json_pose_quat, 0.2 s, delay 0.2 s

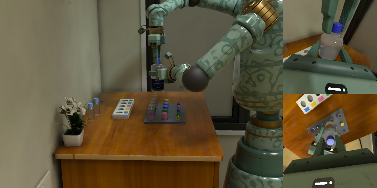R 502 -43 256, -1 0 -100, -10 -100 0, 33. L 503 -46 194, 71 -70 -14, -70 -71 -1, 59. Base. Camera 143 1578 520, 25 -93 -25, -97 -26 -2
{"right": {"position": [0.502, -0.043, 0.256], "rotation": [0.001, 0.999, -0.050, -0.006], "gripper": 0.033}, "left": {"position": [0.503, -0.046, 0.194], "rotation": [0.247, 0.696, -0.288, 0.609], "gripper": 0.059}, "base": [0.000, 0.000, 0.000]}

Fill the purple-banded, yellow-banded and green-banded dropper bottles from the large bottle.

{"right": {"position": [0.501, -0.043, 0.256], "rotation": [0.002, 0.999, -0.051, -0.006]}, "left": {"position": [0.503, -0.045, 0.194], "rotation": [0.248, 0.696, -0.288, 0.609], "gripper": 0.053}}
